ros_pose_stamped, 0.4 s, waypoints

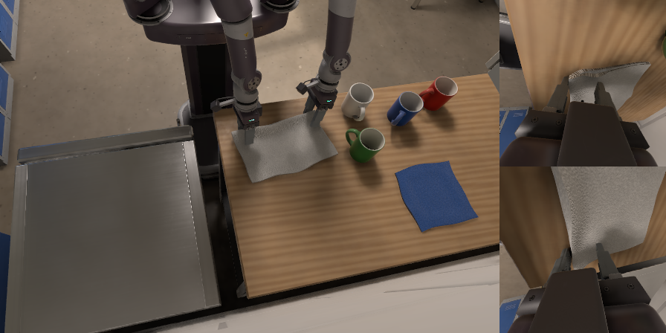R 393 37 56, 26 0 -97, 96 15 25, 50. L 365 265 55, 27 -17 -95, 96 7 26, 50. Camera 875 -119 987, -37 14 -92, 20 98 7
right_pose: {position: {x: 0.3929, y: 0.0370, z: 0.0560}, orientation: {x: 0.647, y: 0.752, z: 0.085, w: 0.098}}
right_gripper: {position: 0.0499}
left_pose: {position: {x: 0.3652, y: 0.2647, z: 0.0554}, orientation: {x: 0.682, y: 0.713, z: 0.034, w: 0.158}}
left_gripper: {position: 0.0501}

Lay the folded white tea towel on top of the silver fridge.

right_pose: {position: {x: 0.3924, y: 0.0360, z: 0.0580}, orientation: {x: 0.646, y: 0.750, z: 0.093, w: 0.106}}
right_gripper: {position: 0.0559}
left_pose: {position: {x: 0.3651, y: 0.2647, z: 0.0555}, orientation: {x: 0.679, y: 0.714, z: 0.044, w: 0.164}}
left_gripper: {position: 0.0571}
